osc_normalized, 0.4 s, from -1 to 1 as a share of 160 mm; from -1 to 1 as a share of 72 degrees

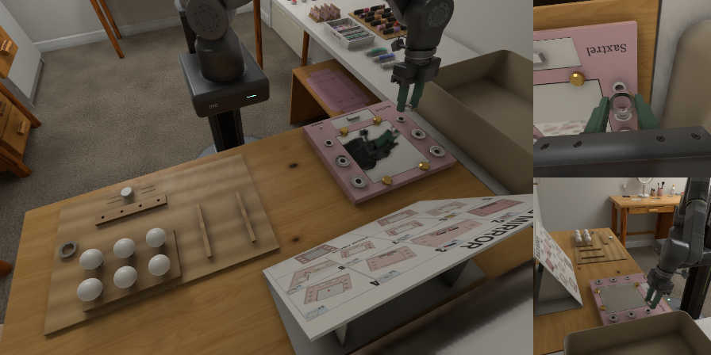R 447 444 80, 27 0 -96, -1 100 0, 37. Base. Camera 858 -136 553, -56 19 -81, 36 93 -3

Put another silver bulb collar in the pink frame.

[0.002, -0.001, -0.031, -0.002, 0.000, -0.002, 0.51, 0.000, 0.000, 0.000]
